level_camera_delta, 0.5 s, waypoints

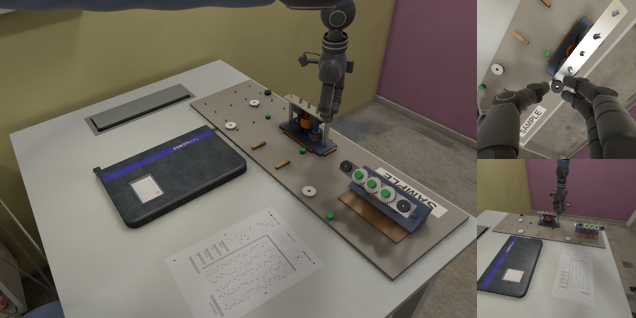R 208 551 832, 2 100 3, 38 -3 92, 22, tips 0 -24 177, 15 21 178, -15 20 179. Base. Camera 705, -4 65 76, 100 7 0

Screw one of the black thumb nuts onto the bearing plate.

R503500499499392500501t500500500i500502499m500502499 B500500500
